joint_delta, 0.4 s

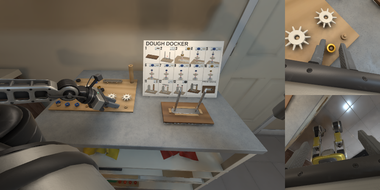R joints 108 35 -65 112 -60 115 -93, 319 -121 288, 0 0 -100, 0 -100 0, 110. L joints 79 114 -105 132 -102 24 -2, 341 378 36, 66 -25 -71, -35 -94 0, 32. Torso joints 405. Base. Head 35 40. Camera 110 49 408, 63 44 -64, 57 -82 0

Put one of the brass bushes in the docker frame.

L498495490496485490509500 B500500500
